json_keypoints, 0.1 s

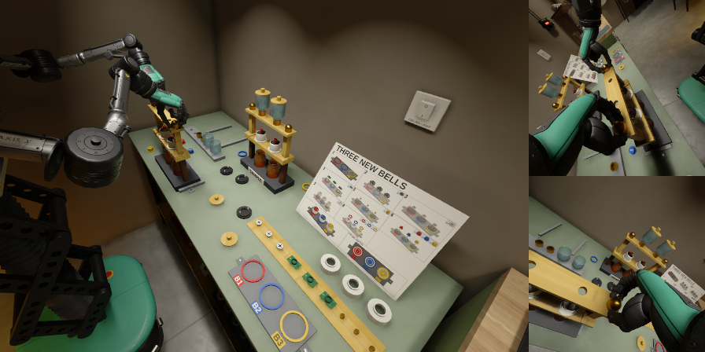R 521 -6 1049, 1 1 -100, 100 -9 1, 20, tips 14 28 124, 24 62 126, 6 63 125, -10 40 60, -21 40 54. L 519 225 1050, 1 0 -100, -13 99 0, 20, tips 16 -29 124, 24 -64 125, 6 -64 124, -9 -40 60, -21 -39 55. Base. Camera 305 -808 1443, 48 61 -62, 80 -59 4
{"right": {"points": [520.1, -6.7, 1169.2, 501.5, -4.0, 1049.1, 541.1, -7.7, 1049.4], "thumb": [13.9, 28.0, 124.0], "index": [24.4, 62.5, 125.7], "middle": [6.1, 62.9, 124.9], "ring": [-9.6, 40.1, 59.7], "little": [-21.0, 39.7, 53.8]}, "left": {"points": [517.5, 225.2, 1170.1, 516.0, 245.2, 1050.1, 521.1, 205.7, 1050.1], "thumb": [16.0, -29.3, 124.1], "index": [24.0, -64.3, 125.2], "middle": [6.2, -63.9, 124.5], "ring": [-9.4, -39.7, 60.3], "little": [-21.2, -39.5, 54.9]}, "base": [0.0, 0.0, 0.000]}

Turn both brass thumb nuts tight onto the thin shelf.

{"right": {"points": [520.4, -6.7, 1169.9, 500.5, -9.1, 1049.8, 541.8, -4.0, 1050.1], "thumb": [14.0, 27.3, 124.0], "index": [24.5, 63.1, 125.6], "middle": [6.0, 63.6, 124.9], "ring": [-9.6, 40.2, 61.1], "little": [-20.6, 39.7, 54.5]}, "left": {"points": [516.2, 223.7, 1170.6, 510.3, 244.3, 1050.7, 524.3, 205.3, 1050.4], "thumb": [16.0, -27.8, 124.1], "index": [24.1, -64.7, 125.1], "middle": [6.2, -64.7, 124.4], "ring": [-9.4, -39.7, 62.4], "little": [-20.6, -39.9, 55.2]}, "base": [-0.2, -0.1, 0.000]}
